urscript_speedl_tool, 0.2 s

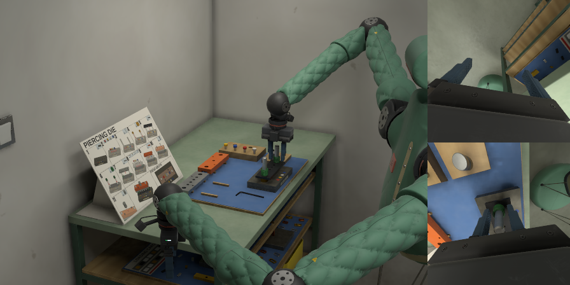R 235 877 2158, 0 100 0, 91 0 -42, 36. L -129 963 1552, 0 100 0, 0 0 100, 110. Base. Camera 960, 0 35 94, 100 0 0

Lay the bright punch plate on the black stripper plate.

speedl(in_tool([-0.002, -0.001, -0.061, 0.00, 0.00, 0.00]), a=5) # right
rq_move(171) # right
speedl(in_tool([0.000, 0.000, 0.000, 0.00, 0.00, 0.00]), a=5) # left
rq_move(0) # left
set_base([0.000, 0.000, 0.00])
